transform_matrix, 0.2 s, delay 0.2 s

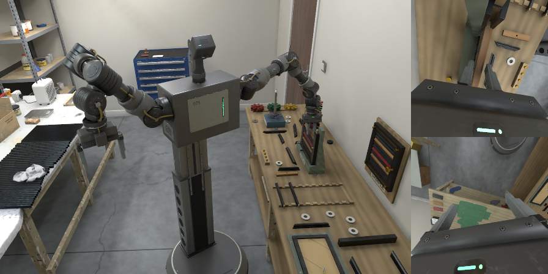R 378 -537 1450, 0 0 -100, 0 100 0, 110. L 95 756 1010, 18 -11 -98, -50 -87 0, 26. Base. Camera 1284 -655 2001, -76 42 -49, 50 86 -5
right matrix: -1.000 0.000 0.000 0.378 0.000 1.000 0.000 -0.537 0.000 0.000 -1.000 1.450; gripper: 0.110
left matrix: 0.849 -0.496 0.182 0.095 -0.484 -0.868 -0.106 0.756 0.211 0.002 -0.978 1.010; gripper: 0.026
base: 0.000 0.000 0.000

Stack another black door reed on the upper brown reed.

left matrix: 0.849 -0.496 0.182 0.093 -0.485 -0.868 -0.106 0.740 0.211 0.002 -0.978 1.049
